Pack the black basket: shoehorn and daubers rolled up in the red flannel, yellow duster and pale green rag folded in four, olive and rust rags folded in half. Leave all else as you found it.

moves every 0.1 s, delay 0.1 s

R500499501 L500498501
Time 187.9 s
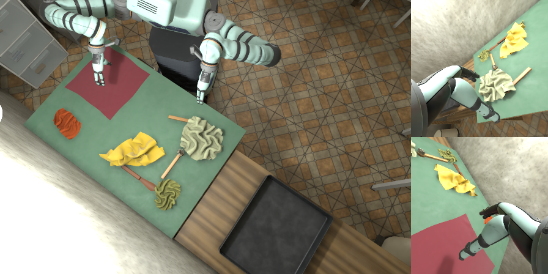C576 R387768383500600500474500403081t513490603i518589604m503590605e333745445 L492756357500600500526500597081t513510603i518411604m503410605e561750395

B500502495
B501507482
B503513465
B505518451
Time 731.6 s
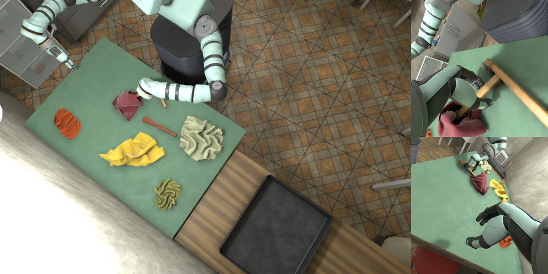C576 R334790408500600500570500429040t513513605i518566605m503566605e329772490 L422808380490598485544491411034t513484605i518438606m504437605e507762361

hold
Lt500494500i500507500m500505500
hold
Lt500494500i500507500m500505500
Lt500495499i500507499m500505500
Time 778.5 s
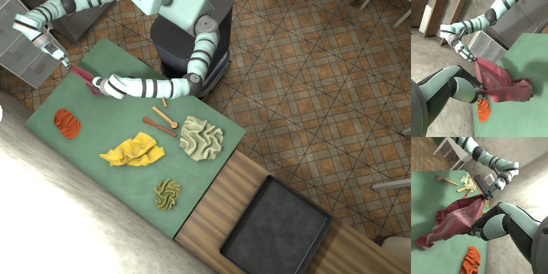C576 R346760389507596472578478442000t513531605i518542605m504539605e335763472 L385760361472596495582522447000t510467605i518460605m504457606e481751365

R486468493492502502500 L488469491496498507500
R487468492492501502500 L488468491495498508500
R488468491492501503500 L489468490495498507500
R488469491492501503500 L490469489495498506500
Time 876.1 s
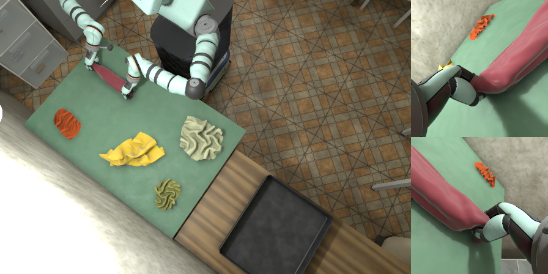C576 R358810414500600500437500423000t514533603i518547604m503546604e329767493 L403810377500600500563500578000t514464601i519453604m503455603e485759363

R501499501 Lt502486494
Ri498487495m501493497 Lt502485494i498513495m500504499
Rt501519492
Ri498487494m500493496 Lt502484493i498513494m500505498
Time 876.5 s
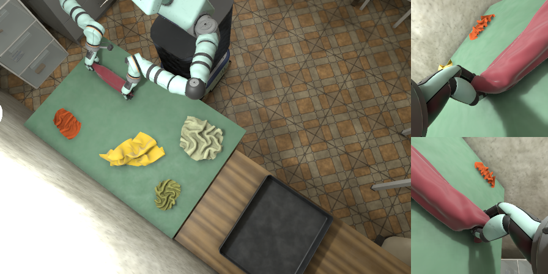C576 R358810414500600500437500423000t515533603i518547604m504545605e329767493 L403810377500600500563500578000t513464602i518453605m503456603e485759363

Rt501520491i499486494 Li499514494
Rm500492497 Lt502483493m501505498
hold
R501497500 L500496501t502483492i498515494
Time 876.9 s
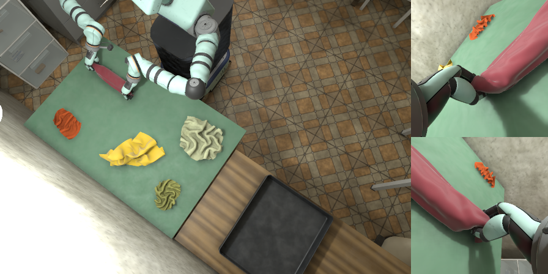C576 R358810414500600500437500423000t515533603i521546604m504545605e329767493 L403810377500600500563500578000t514464602i519453605m504456604e485759363

R502494500 L500494502t502483492m500506498
R503493500t500521491 L500493502i499516493
R503492500 L500492502t503482492i502517493
R502492499 L500492501
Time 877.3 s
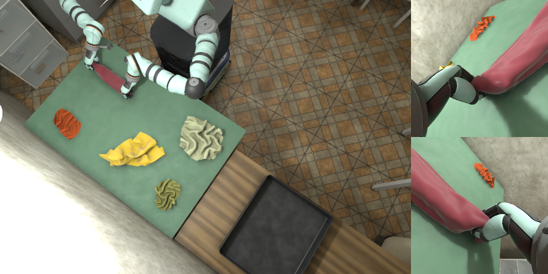C576 R358808413500600500437500423000t515533604i522546605m504545605e329766493 L402808378500600500563500578000t513464602i515453605m503457604e484757363

R501492500m500491495 L500492501
R501493500i495486494 L500493501m501506497
R501492500 L501493501t502481491i501518492
R502492500 L501492501
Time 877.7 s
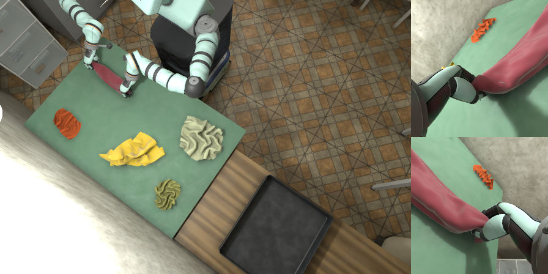C576 R358805413500600500437500423000t515533604i519546605m505544605e329765492 L402805378500600500563500578000t514464603i515453606m503458604e484756363

R502493501t501522490m499492496 L501493501i501518492
Ri498485493 L501495501
R501497500
Rm500492496
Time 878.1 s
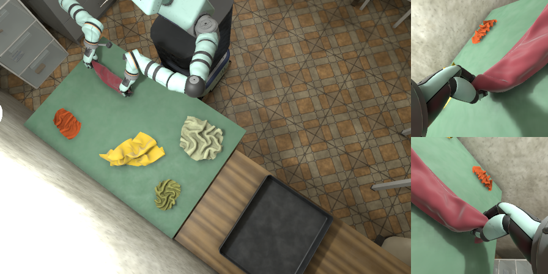C576 R358804413500600500437500423000t513533604i514546605m504544605e329764492 L402804378500600500563500578000t515464603i517453606m503459604e484755363

hold
hold
hold
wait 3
R500495501 L500495500
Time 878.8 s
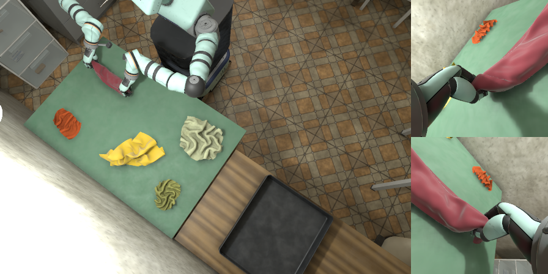C576 R358804413500600500437500423000t513533604i514546605m503543605e329764492 L402804378500600500563500578000t515464603i517453606m503459604e484755363

R500492500 L500492500
R500491500 L501491500
R501491500 L501491500
R500490500 L501491500
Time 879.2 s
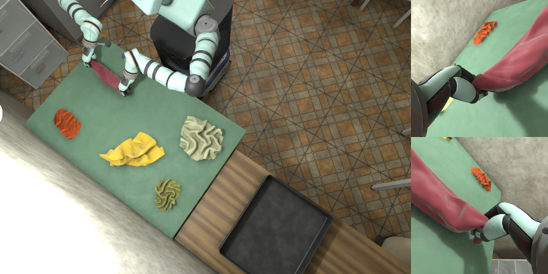C576 R358801413500600500437500423000t513533604i514546605m503543605e329762492 L402801378500600500563500578000t515464603i517453606m503459604e485753364

R500490500 L501490499
R500490500 L501490499
R500491500 L501491500
R501491500 L501491500
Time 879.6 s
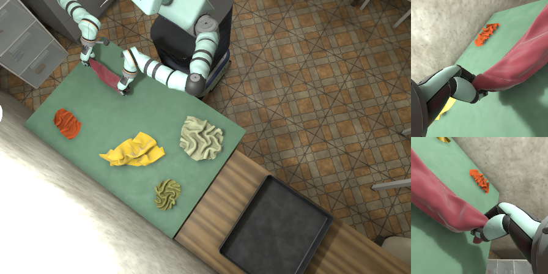C576 R358797413500600500437500423000t513533604i514546605m503543605e329761492 L402797377500600500563500578000t515463603i517453606m503459604e485752364

R501491501 L501491500
hold
hold
Li499519492
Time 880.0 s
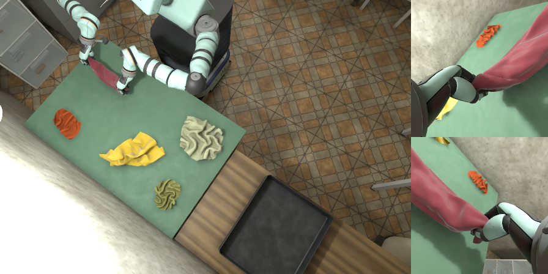C576 R358795413500600500437500423000t513533604i514546605m503543605e330760492 L402795377500600500563500578000t515463603i517453606m503459603e485751364

R501498500
hold
hold
Lt500480490
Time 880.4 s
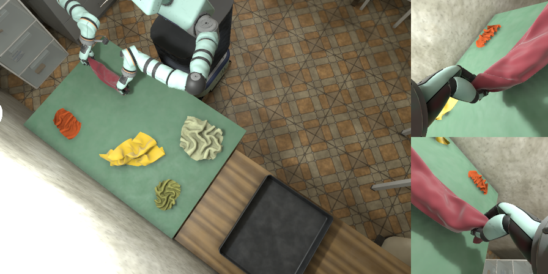C576 R358795413500600500437500423000t513533604i514546605m503543605e330760492 L402795377500600500563500578000t516464603i519453606m503460603e485751364

hold
Lm501504498
hold
R501497500 L501497500
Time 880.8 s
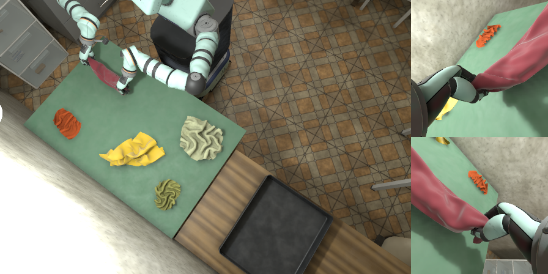C576 R358795413500600500437500423000t513533604i514546605m503543605e330760492 L402796377500600500563500578000t516464603i519453606m504460603e485751364

R501493497500499500500 L501493498
R501489494 L502489495
R501486492 L503486493
R502485491 L503485492500499501500
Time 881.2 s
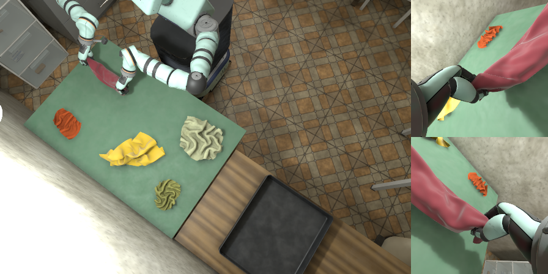C576 R357792410500600500437500422000t513533604i514546605m503543605e330759490 L402792375500600500563500578000t516464603i519453606m505460603e487749364

R502485490499499500500 L502485491
R501486490 L502486491500499500500
R501487488500499500500 L502487490
R501488486 L502489488500499500500
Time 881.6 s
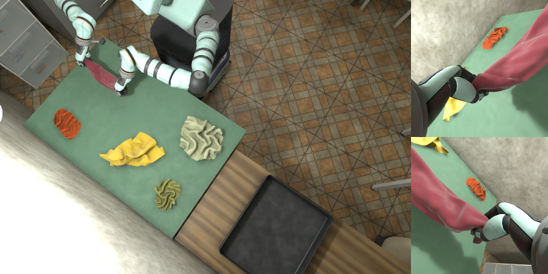C576 R358786405501600500438500421000t513533604i514546605m503543605e331757485 L403786370500600500562500579000t516464603i519453606m505460603e489747365

R501490485500499501500 L503491487500498500500
R501492485499498501500 L503492487
R501494485 L502493486
R501494485500499500500 L501494486499499500500
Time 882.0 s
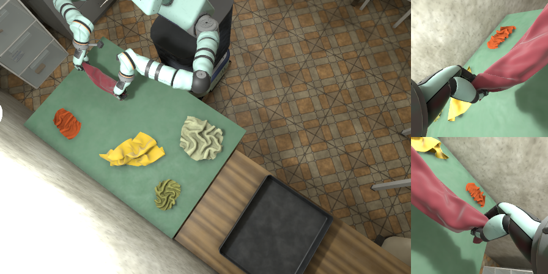C576 R358783398500600500440500420000t513533604i514546605m503543605e333757479 L403783364500600500560500580000t516464603i519453606m505460603e490747364

R500494485500499500500 L502494486499498500500
R500494485499498500500 L502493487
R501494485 L502494487500499501500
R501494485 L502494487500498501500
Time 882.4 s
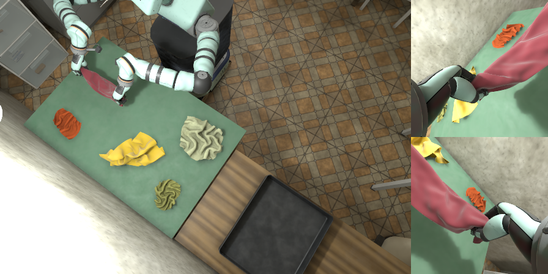C576 R357781391500600500441500419000t513533604i514546605m503543605e335757473 L404782358500600500558500581000t516464603i519453606m505460603e491748364

R501494487500499501500 L502495489
R501495491e504506489 L501496491
R501497496499499500500 L501497496
hold
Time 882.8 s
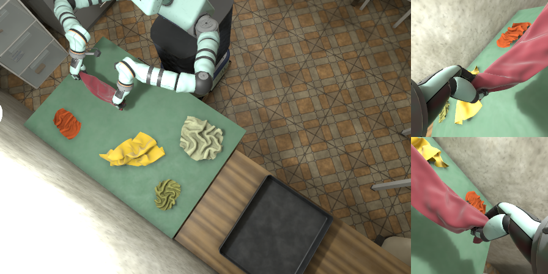C576 R358780386500600500443500418000t513533604i514546605m503543605e337758469 L404781353500600500557500582000t516464603i519453606m505460603e492749364

hold
hold
hold
hold
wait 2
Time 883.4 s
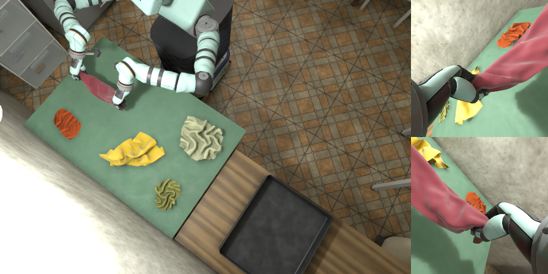C576 R358780386500600500443500418000t513533604i514546605m503543605e337758469 L404780353500600500557501582000t516464603i519453606m505460603e492748364

B500501500
hold
B500502500
hold
B500502500
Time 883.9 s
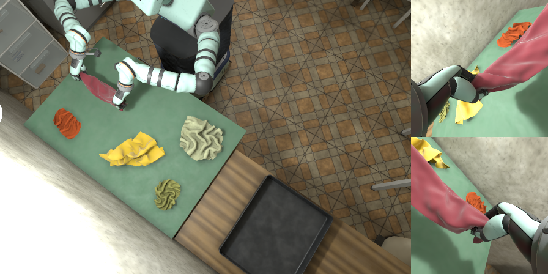C576 R358780386500600500443500418000t513533604i514546605m503543605e338758469 L405780353500600499557501582000t516464603i519453606m505460603e492748364

B500503500
B500503500
B501503500
B501504500
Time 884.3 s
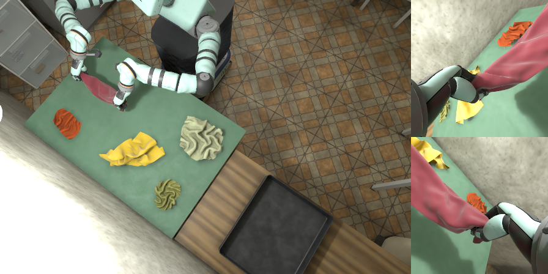C576 R359780385500600500443500418000t513533604i514546605m503543605e339758468 L406780352500600500557501582000t516464603i519453606m505460603e493748363

B500504500
R501498501 B500504500
B500505500
B500505500
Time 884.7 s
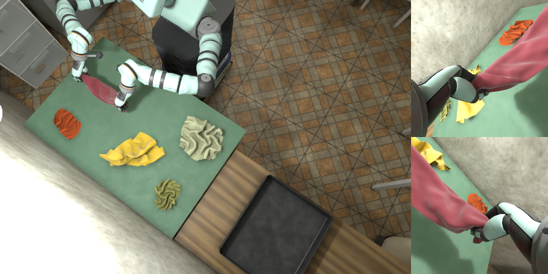C576 R360780384500600500443500418000t513533604i514546605m503543605e340758467 L407780351500600499557501582000t516464603i519453606m505460603e495748362

B500505500
B500505500
B500505500
B501505500
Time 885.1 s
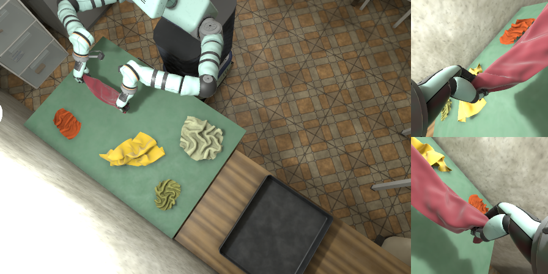C576 R362780382500600500443500418000t513533604i514546605m503543605e342758465 L409780350500600500557501582000t516464603i519453606m505460603e497748360

B501505500
B500505500
B500506500
B500506500
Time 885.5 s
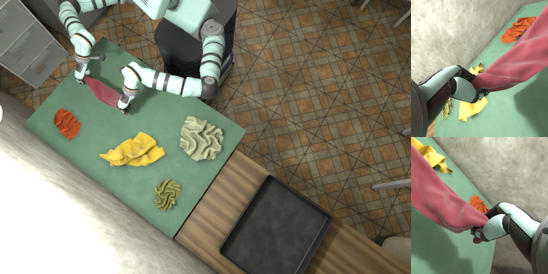C576 R364780381500600500443500418000t513533604i514546605m503543605e344758464 L410781348500600500557501582000t516464603i519453606m505460603e499748359

B500505500
B500505500
L500498501 B500505500
B501505500
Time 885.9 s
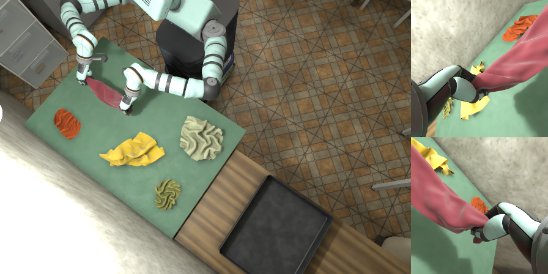C576 R366780380500600500443500418000t513533604i514546605m503543605e346758463 L412780347500600500557501582000t516464603i519453606m505460603e500748357

B501505501
B500505501
B500504500
B500504500
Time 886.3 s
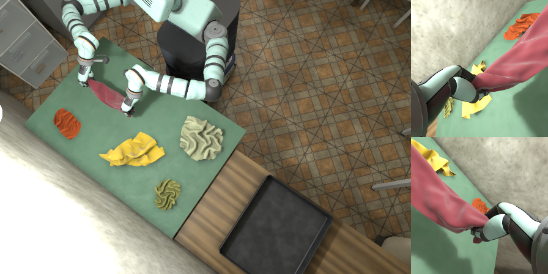C576 R368780378500600500443500418000t513533604i514546605m503543605e347758461 L414781345500600500557501582000t516464603i519453606m505460603e502748356

B500504500
B500504500
B500503500
B500503500
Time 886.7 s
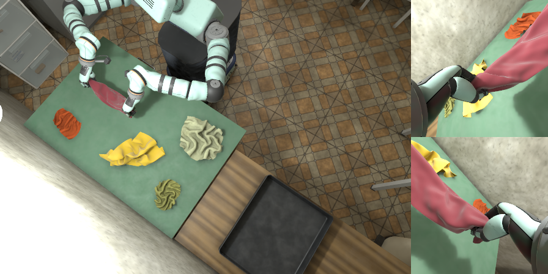C576 R369780377500600500443500418000t513533604i514546605m503543605e349758460 L416780344500600500557501582000t516464603i519453606m505460603e504748355

hold
B500502500
B500502500
B500502500
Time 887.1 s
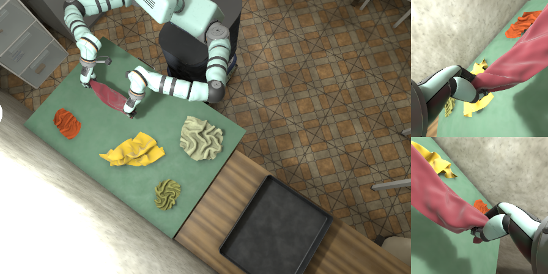C576 R370780376500600500443500418000t513533604i514546605m503543605e349758459 L416780344500600499557501582000t516464603i519453606m505460603e504748355

hold
hold
hold
hold
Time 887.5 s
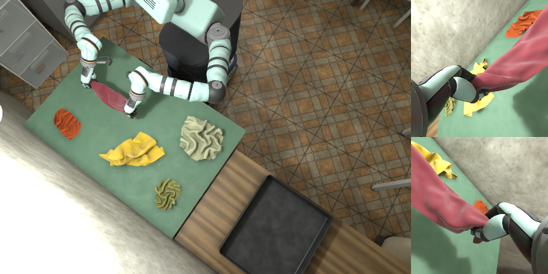C576 R370780376500600500443500418000t513533604i514546605m503543605e350758459 L417780344500600500557501582000t516464603i519453606m505460603e505748354

B500501500
hold
B501501500
B501502500
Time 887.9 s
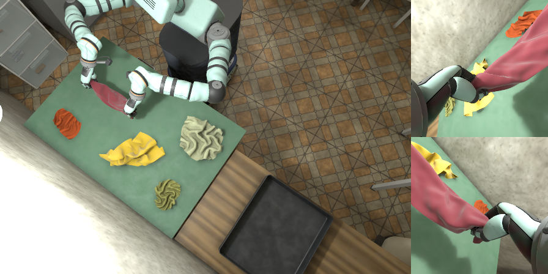C576 R371780376500600500443500418000t513533604i514546605m503543605e350758459 L417780343500600500557501582000t516464603i519453606m505460603e505748354

B500502500
B500502500
B500503500
B500504500
